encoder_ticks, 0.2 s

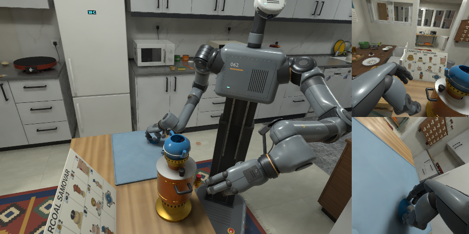R joints -46 13 -3 114 -29 -84 91, 152 -449 37, -30 -6 -95, -1 -100 7, 34, tips 16 21 123, 26 72 125, 6 72 124, -13 40 67. L joints 57 35 -44 80 90 -57 18, 663 -6 324, -36 -53 -77, -83 56 0, 60, tips 16 -9 124, 27 -85 125, 6 -86 124, -13 -41 66. Torso joints 816. Base. Camera 1160 7 781, -84 -27 -47, -33 94 5
1526,2198,2009,3341,1722,1089,3079,34,16,21,123,26,72,125,6,72,124,-13,40,67,2700,2447,1551,2956,3073,1397,2255,60,16,-9,124,27,-85,125,6,-86,124,-13,-41,66,816,0,0,2048

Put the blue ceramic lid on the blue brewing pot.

1528,2198,2009,3333,1724,1093,3081,34,17,21,124,26,72,124,6,72,124,-13,40,67,2702,2444,1550,2954,3072,1398,2256,60,16,-9,124,27,-85,125,6,-86,125,-13,-41,65,816,0,0,2048
